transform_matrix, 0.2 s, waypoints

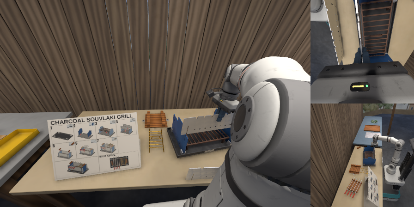R 381 -209 254, 0 0 -100, 100 10 0, 3. Base. Camera 13 142 597, 84 -8 -54, -9 -100 0
matrix: -0.097 0.995 -0.003 0.381 0.995 0.097 0.001 -0.209 0.001 -0.003 -1.000 0.254; gripper: 0.003
base: 0.000 0.000 0.000

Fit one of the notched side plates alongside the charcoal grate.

matrix: -0.092 0.996 -0.005 0.380 0.996 0.092 0.002 -0.208 0.002 -0.005 -1.000 0.242; gripper: 0.000
